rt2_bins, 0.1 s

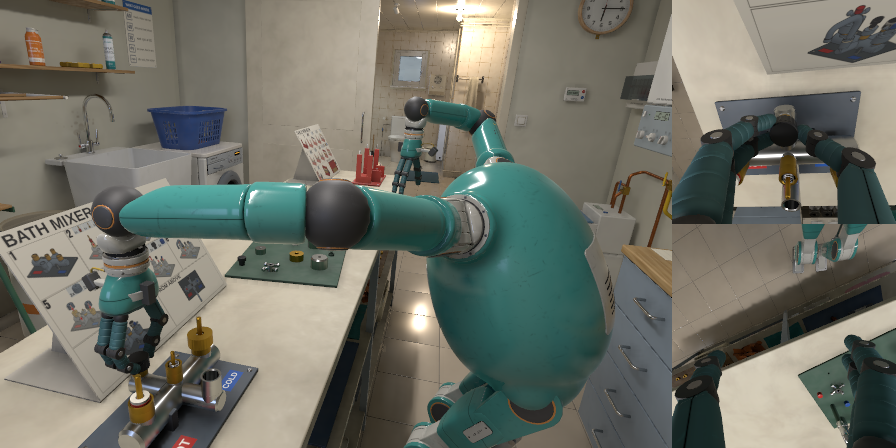R 345 -238 201, 0 -1 -100, 4 100 -1, 126, tips 0 -75 146, 12 74 147, -12 74 147. L 385 680 84, -3 3 -100, 20 -98 -4, 21, tips 0 21 144, 12 -16 146, -12 -17 146. Base. Camera -151 974 501, 50 -80 -33, -84 -54 5

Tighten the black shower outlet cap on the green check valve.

0 128 128 128 128 128 128 0 128 128 128 128 128 128 128 128 128 128 128 128 128 128 84 243 128 128 128 128 128 128 128 128 128 128 128 128
